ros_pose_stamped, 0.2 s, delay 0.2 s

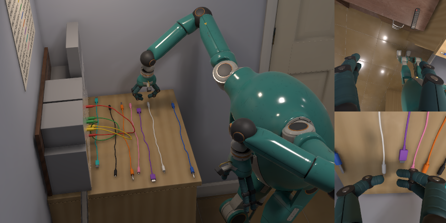R 314 -571 54, 3 -17 -98, 98 -18 6, 24, tips 0 -21 129, 12 20 131, -12 20 131. L 366 311 262, 0 0 -100, 0 -100 0, 126, tips 0 75 145, 12 -74 147, -12 -74 147. Base. Camera 980 1171 1305, -33 -74 -58, -91 42 -1
right_pose: {position: {x: 0.3140, y: -0.5714, z: 0.0540}, orientation: {x: 0.766, y: 0.637, z: -0.042, w: 0.076}}
right_gripper: {position: 0.0237}
right_thumb: {thumb_x: 0.0000, thumb_y: -0.0208, thumb_z: 0.1292}
right_index: {index_x: 0.0115, index_y: 0.0199, index_z: 0.1309}
right_middle: {middle_x: -0.0115, middle_y: 0.0200, middle_z: 0.1306}
left_pose: {position: {x: 0.3656, y: 0.3112, z: 0.2615}, orientation: {x: 1.000, y: 0.001, z: 0.001, w: 0.001}}
left_gripper: {position: 0.1261}
left_thumb: {thumb_x: 0.0000, thumb_y: 0.0751, thumb_z: 0.1454}
left_index: {index_x: 0.0115, index_y: -0.0740, index_z: 0.1466}
left_middle: {middle_x: -0.0115, middle_y: -0.0740, middle_z: 0.1466}
base: {forward: 0.0000, left: 0.0000, turn_left: 0.000}

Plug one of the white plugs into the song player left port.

right_pose: {position: {x: 0.3017, y: -0.5760, z: 0.0442}, orientation: {x: 0.782, y: 0.617, z: -0.044, w: 0.075}}
right_gripper: {position: 0.0239}
right_thumb: {thumb_x: 0.0000, thumb_y: -0.0208, thumb_z: 0.1291}
right_index: {index_x: 0.0115, index_y: 0.0197, index_z: 0.1307}
right_middle: {middle_x: -0.0115, middle_y: 0.0200, middle_z: 0.1304}
left_pose: {position: {x: 0.3658, y: 0.3111, z: 0.2614}, orientation: {x: 1.000, y: 0.001, z: 0.001, w: 0.001}}
base: {forward: 0.0001, left: 0.0000, turn_left: 0.000}
